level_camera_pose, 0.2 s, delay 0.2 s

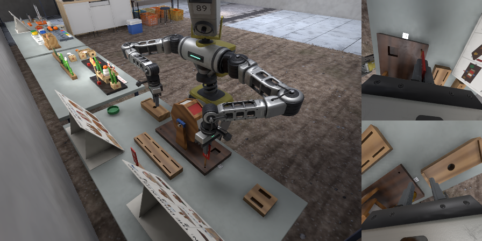R -157 648 971, 0 100 0, -36 0 93, 40. L 107 656 591, 0 100 0, -77 0 -64, 3. Base. Camera 800, -1 63 78, 100 1 0
R461662493500600500464500593040 L527664398500600500423500436003 B500500500

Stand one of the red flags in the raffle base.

L527666398500600500423500436000
